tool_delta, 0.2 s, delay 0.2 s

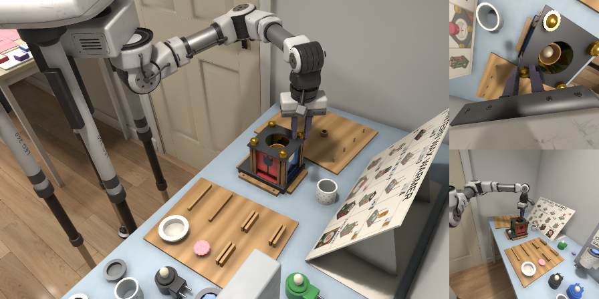R 157 609 730, 0 100 0, -100 0 1, 22. Base. Camera 754, -6 66 75, 100 8 0

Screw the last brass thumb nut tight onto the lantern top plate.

R499499499500500601478 B500500500
